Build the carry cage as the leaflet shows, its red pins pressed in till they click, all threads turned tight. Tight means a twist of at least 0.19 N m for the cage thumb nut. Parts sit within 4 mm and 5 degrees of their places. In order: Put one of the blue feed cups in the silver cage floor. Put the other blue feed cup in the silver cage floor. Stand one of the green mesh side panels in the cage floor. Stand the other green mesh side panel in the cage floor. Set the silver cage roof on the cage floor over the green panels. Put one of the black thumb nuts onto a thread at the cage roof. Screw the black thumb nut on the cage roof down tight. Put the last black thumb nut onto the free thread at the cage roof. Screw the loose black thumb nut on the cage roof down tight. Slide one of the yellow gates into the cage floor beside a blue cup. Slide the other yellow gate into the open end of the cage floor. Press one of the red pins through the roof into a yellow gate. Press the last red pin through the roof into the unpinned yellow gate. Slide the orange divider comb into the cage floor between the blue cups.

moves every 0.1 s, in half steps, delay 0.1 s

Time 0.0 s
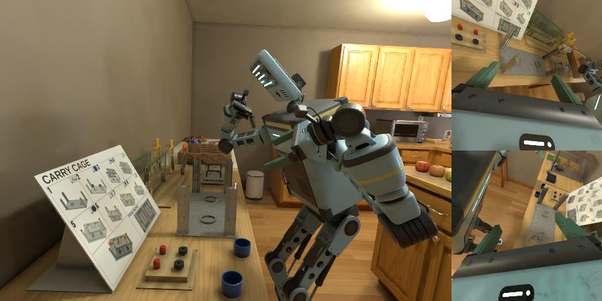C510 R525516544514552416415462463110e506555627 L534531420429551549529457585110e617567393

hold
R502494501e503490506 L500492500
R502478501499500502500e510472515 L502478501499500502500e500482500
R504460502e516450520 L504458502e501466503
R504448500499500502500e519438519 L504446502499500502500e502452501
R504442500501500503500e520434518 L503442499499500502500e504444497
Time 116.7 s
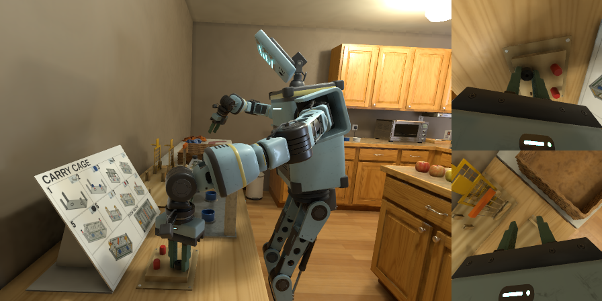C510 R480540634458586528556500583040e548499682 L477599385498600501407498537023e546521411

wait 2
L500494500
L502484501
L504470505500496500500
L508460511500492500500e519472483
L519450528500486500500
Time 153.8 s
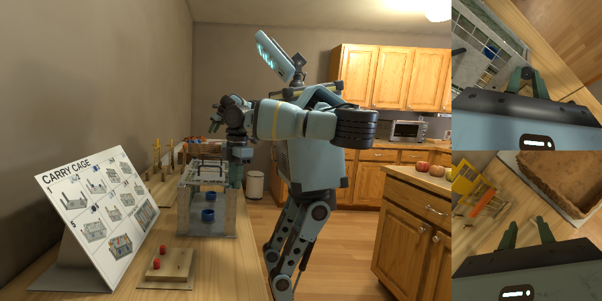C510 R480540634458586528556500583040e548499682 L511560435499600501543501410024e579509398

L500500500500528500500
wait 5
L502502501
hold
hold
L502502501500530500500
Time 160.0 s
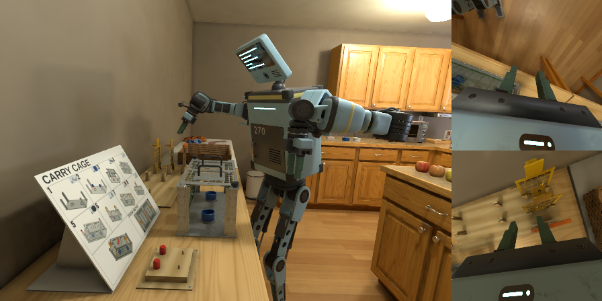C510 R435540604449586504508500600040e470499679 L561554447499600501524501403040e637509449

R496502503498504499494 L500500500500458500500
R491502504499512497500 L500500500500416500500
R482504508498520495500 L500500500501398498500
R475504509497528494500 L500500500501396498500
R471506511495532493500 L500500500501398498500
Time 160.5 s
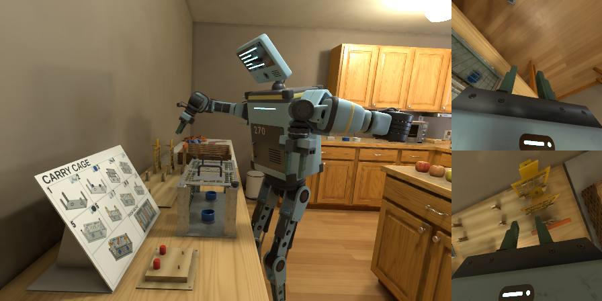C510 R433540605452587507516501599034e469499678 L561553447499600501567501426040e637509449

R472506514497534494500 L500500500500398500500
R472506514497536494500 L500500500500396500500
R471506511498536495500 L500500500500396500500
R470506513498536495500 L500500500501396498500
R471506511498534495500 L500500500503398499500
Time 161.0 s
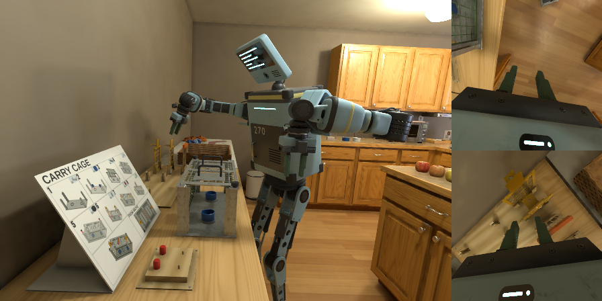C510 R424542608462590519549502587034e466499673 L561553447499600500598501521040e637509449

R470506513500534496500 L500500500500398500500
R470506513502536496500 L500500500500398500500
R472506514501536498500e488494475 L500500500501396498500
R471504511503534499500 L498500499501402498500
R471504511503534499500 L493498501499434502500
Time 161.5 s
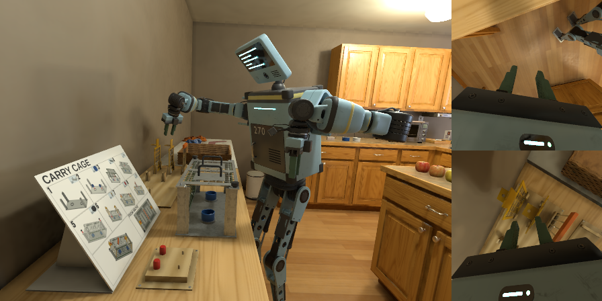C510 R416544612473592530575500566034e463499667 L561554447499600501540500592040e637509449

R471504511503536499500 L484492500498468508500
R472506514504536500500 L470488502495478513500
R472506514506536501500e490492467 L458484502491474516500
R471506511505534503500e491486466 L452480504492470519500
R472504510505534503500e491488466 L451480503493468521500
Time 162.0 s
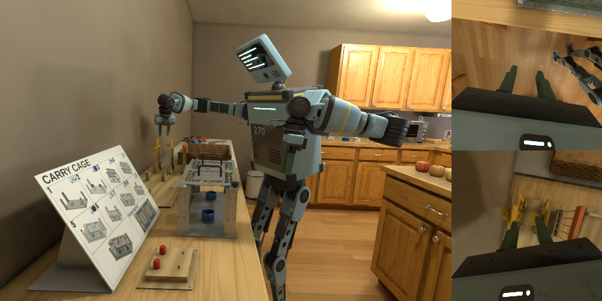C510 R408545615485590541593498538034e460499659 L553551447490599495506505600040e635513448

R474508511506532501500e491490463 L451480503493470521500
R473508512508532502500e493492459 L451482503496470520500
R474506511507530504500e494496460 L452478501496468523500
R479512509507526504500 L452478501496468523500
R485514507505518503500 L451480503498470524500
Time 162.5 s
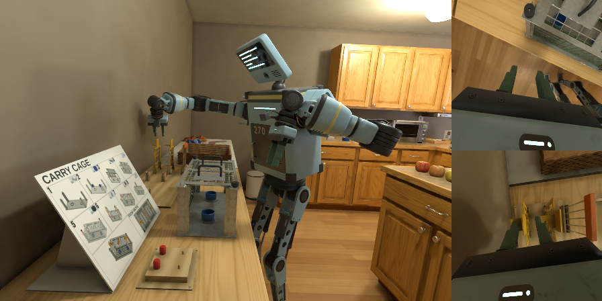C510 R402546618495588548599499511034e458496649 L542545447474596486479508597040e627519446

R489506503504512502500 L450478504498472524500
R495502502 L452478504498472524500
L458482502501474523500
L470486502502482517500
L481490501501490510500
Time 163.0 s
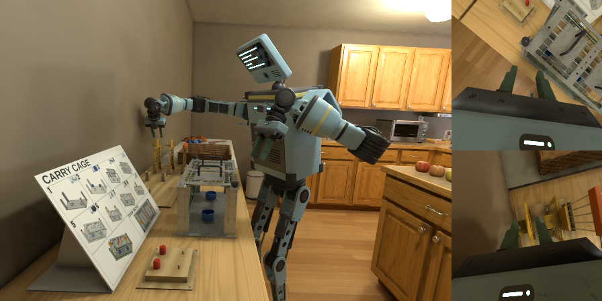C510 R399548619499586551600500502034e457497644 L528540448458588476451500587040e619526446

L491496500500494504500
L496500500499498502500
L500500500
hold
hold
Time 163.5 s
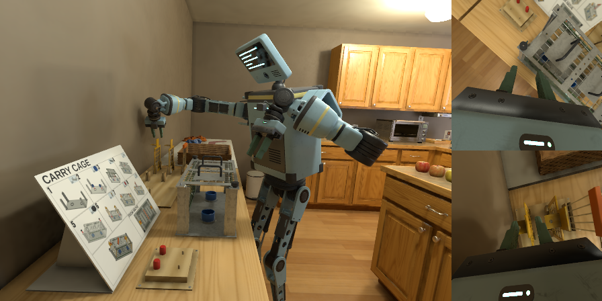C510 R399548619499586550600500502034e457497644 L526539448456586474448499585040e616527446

R500506500
R500516500499500502500
R498526499
R498532499
R498532499
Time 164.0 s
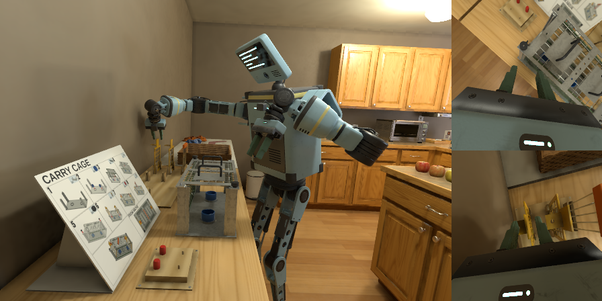C510 R399551619498586550600501502034e457499644 L526539448456586474448499585040e617527446

R500528500
R500520500
R500512500
R500506500500502500500
hold
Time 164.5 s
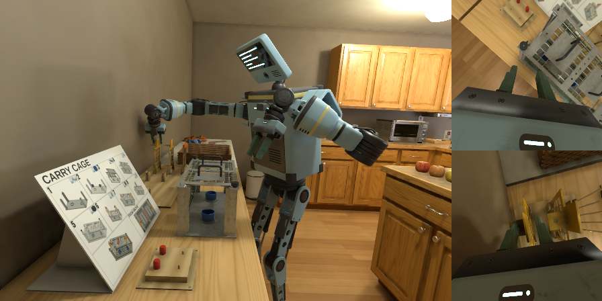C510 R399557619498587550600501502034e457502644 L526539448456586474448499585040e617527446

hold
R500500500500500500466
hold
hold
hold
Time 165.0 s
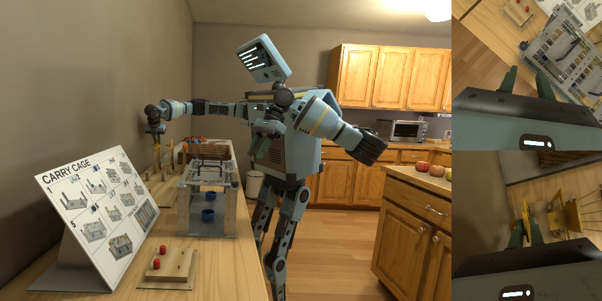C510 R399557619498586550600501501007e457502644 L526539448456586474448499585040e617527446

hold
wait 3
R500492500
R500480500
R500458500
R501438498
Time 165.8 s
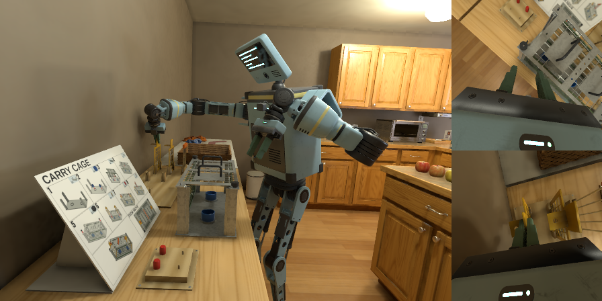C510 R399556619498586550600501501003e457501644 L526539448456586474448499585040e617527446

R503416495500498500500e504452500
R506406489498496499500e509432496
R513398484498492499500e513422493
R518394480496490498500e519422494
R522398476496488498500e519428490
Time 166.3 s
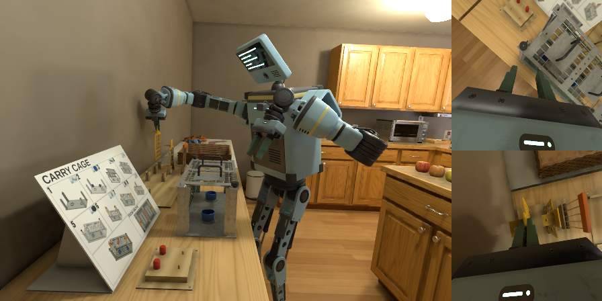C510 R400534617497587549600501504003e458487643 L526539448456586474448499585040e616527446

R524402472496488498500e518438487
R532408463495482497500e522438489
R541420454494478494500e524446493
R553434445494472494500e523450495
R560448437492468493500e525452496
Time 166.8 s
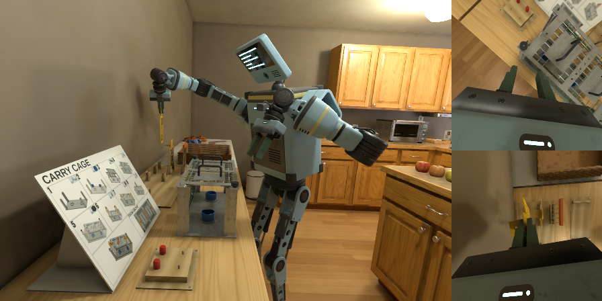C510 R409509609493589545598498519003e464470641 L526539448456586474448499585040e616527446

R563470434491468495500
R564486433493466496500
R565498431493464496500e515472493
R565504431493464496500e517470489
R568504430495464497500
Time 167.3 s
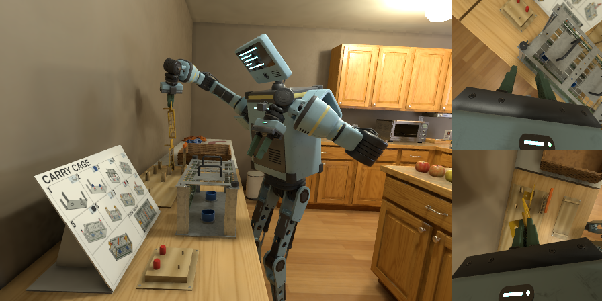C510 R425501591484592536588497548003e469461640 L526539448456586474448499585040e616527446

R569504428495464497500
R568506430495464497500
R568508430496464500500
R569506428496464500500
R569504428497462501500
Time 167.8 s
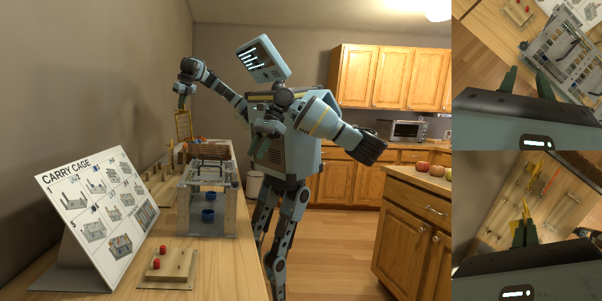C510 R444503572475594525566498575003e471457635 L526539448456586474448499585040e616527446

R568506430497462501500e512486457
R568506430497464501500
R568504430498464504500
R568506430498464504500
R569508428500462504500
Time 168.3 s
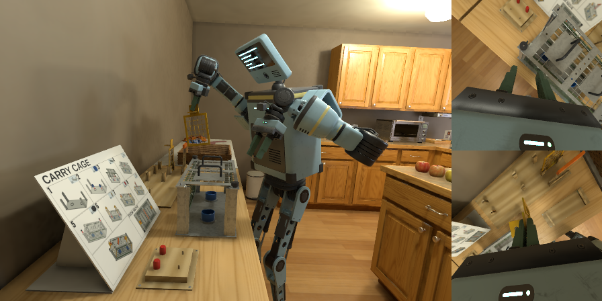C510 R462505553467593513537500593003e474454623 L526539448456586474448499585040e616527446

R567510432500464504500
R563518434500466504500
R557524442500470504500
R541524459500478504500
R523516474500486504500
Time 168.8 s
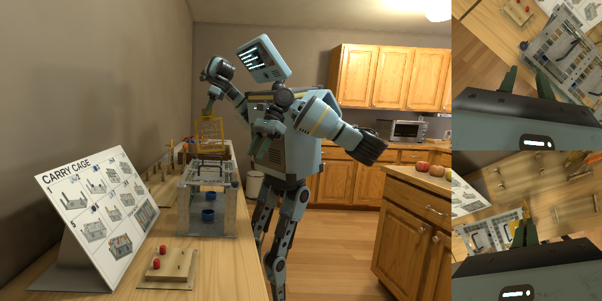C510 R480510535460592502505500600003e479454608 L526539448456586474448499585040e616527446

R511508488
hold
hold
hold
R498512504501500498500
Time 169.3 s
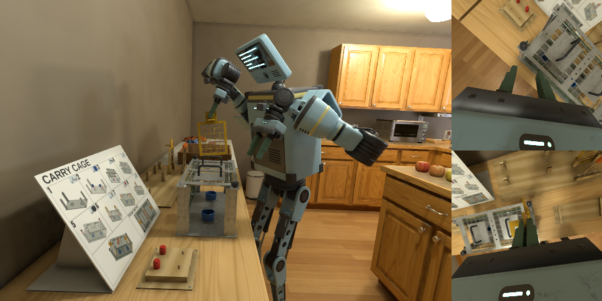C510 R483512531459591500499500600003e480454605 L526539448456586474448499585040e616527446

R496524507
R496526507501502498500e495506502
R499522502e499502497
R500516500
R500516500
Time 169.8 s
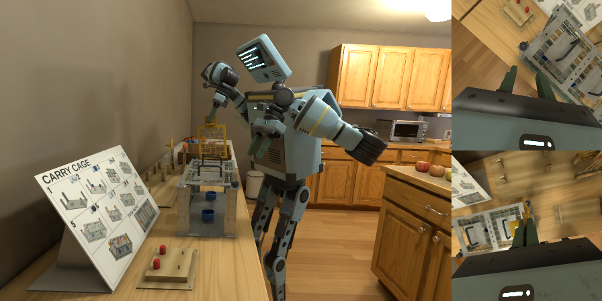C510 R482518532460592500500499600003e479455605 L526539448456586474448499585040e617527446

R496506500
R496506500501500503500
R504504500501500507500
R516506500500500512500
R522508501500500516500
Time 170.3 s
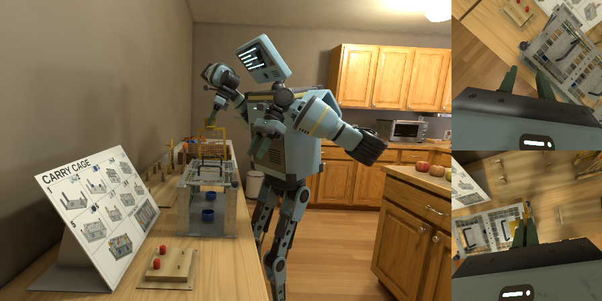C510 R483520533457590501500499600003e479456604 L526539448456586474448499585040e616527446

R522512501500500516500
R516518500
R509522500
hold
R502504501
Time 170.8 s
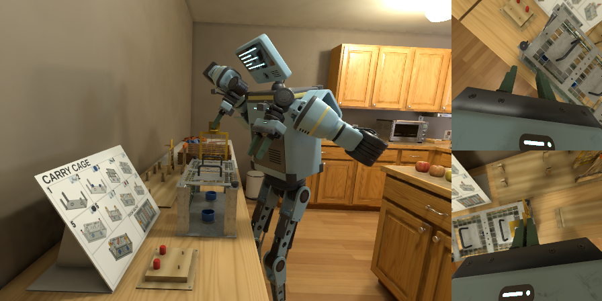C510 R487524533449586501500499600003e482454600 L526539448456586474448499585040e616527446

hold
hold
R500512500
R500528500
R500550500
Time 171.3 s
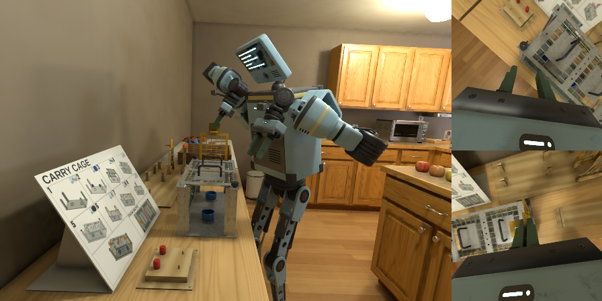C510 R487526533449586501500499600003e482455599 L526539448456586474448499585040e616527446

R501568498
R503578499
R503582499
R502580501
R502576501e497534473
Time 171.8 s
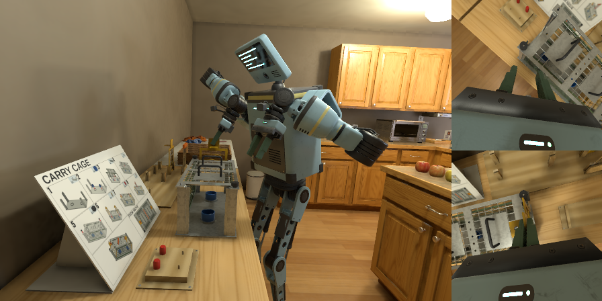C510 R487545532449586500499499600003e480463593 L526539448456586474448499585040e616527445

R502562501
R502548501
R502530501
R503514499
R503504499
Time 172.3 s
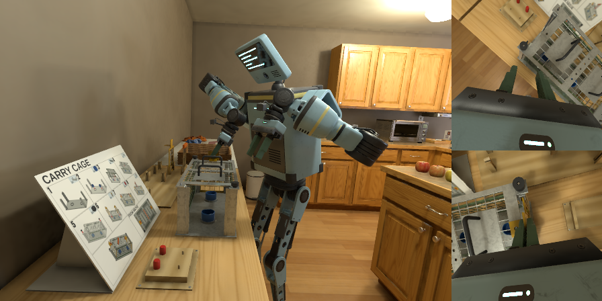C510 R487558532449586500499499600003e479470588 L526539448456586474448499585040e616527446

hold
R502504501
hold
R502504501500500500531
hold
hold
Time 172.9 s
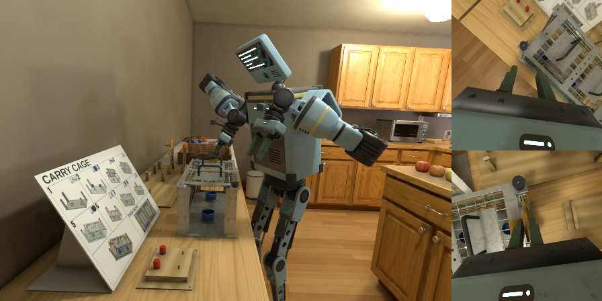C510 R487559533449586500499499600020e479471588 L526539448456586475448499585040e616527446

hold
hold
R500500500
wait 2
R500486500
R500470500
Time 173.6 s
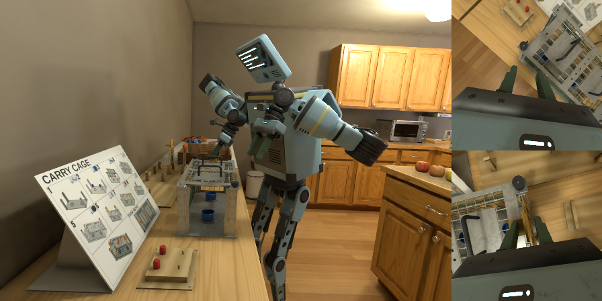C510 R487559532449586500499499600034e479471588 L526539448456586474448499585040e616527446

R496450507500496500500
R488442518501490498500
R474450536501480494500
R459468550502472492500e465478593
R449484561504468493500e461488604
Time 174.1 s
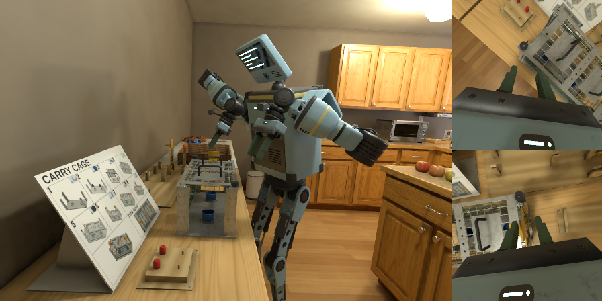C510 R483547538452587496489498599034e476464598 L527539448456586475448499585040e616527446

R447494564504466493500e463498610
R446504566504464493500
R445502568501464494500
R442500569501464494500
R442500569502462496500e489528628
